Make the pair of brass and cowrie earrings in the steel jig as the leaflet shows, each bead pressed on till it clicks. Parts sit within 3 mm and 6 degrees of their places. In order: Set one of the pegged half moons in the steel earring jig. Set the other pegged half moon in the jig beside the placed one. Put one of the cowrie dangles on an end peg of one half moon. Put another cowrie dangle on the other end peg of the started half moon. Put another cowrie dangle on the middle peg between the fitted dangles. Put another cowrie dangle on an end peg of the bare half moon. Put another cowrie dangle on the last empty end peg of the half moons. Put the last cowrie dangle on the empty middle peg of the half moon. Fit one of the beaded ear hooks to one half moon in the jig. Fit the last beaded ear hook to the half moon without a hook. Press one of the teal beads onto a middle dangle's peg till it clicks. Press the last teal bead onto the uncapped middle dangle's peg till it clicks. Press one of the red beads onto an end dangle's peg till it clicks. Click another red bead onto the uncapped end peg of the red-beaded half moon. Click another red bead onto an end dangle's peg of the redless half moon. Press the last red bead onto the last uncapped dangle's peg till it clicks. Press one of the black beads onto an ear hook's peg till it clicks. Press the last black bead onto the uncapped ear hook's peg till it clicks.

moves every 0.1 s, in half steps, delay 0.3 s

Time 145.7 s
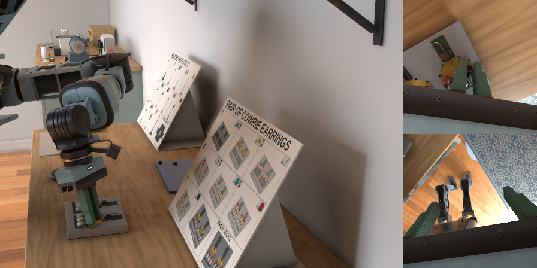C514 R390571502500600500476500403110e367536432 L445624544520598491458500409011e447556624

L501514502
L500508500
L500504500
L500500500
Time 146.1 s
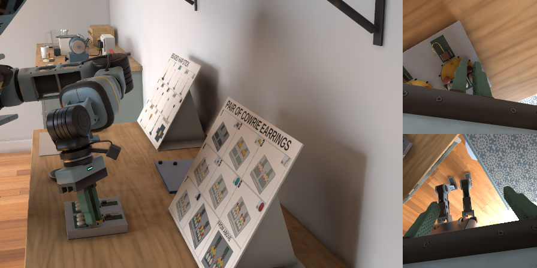C514 R390571502500600500476500403110e367536432 L445624544520598491458500409011e447557624

hold
hold
hold
L500500500
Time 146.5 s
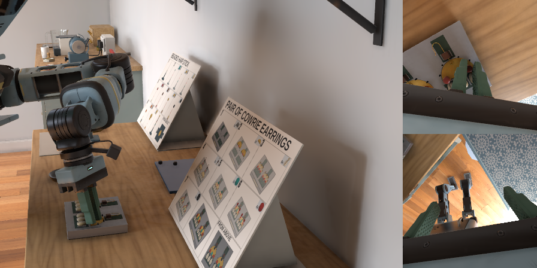C514 R390571502500600500475500403110e367536432 L445624544519598491458500409011e447556624

L500498500
hold
hold
hold
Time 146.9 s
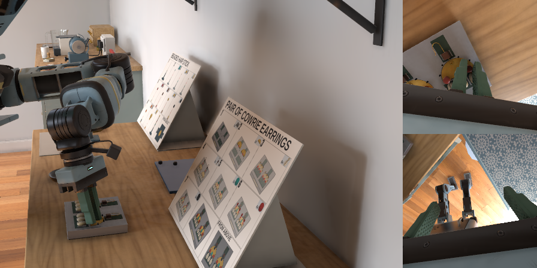C514 R390571502500600500476500403110e367536432 L445624544519598491458500409011e447556624

hold
L499502503500500500510
L499502503500500500504
hold
hold
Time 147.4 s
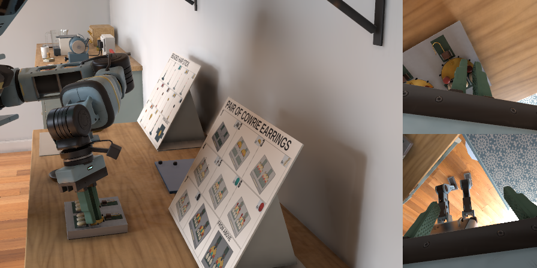C514 R390571502500600500476500403110e367536432 L445624544519598491458500409011e447556624

hold
hold
L500494500
L501486502
L504478511501498502500
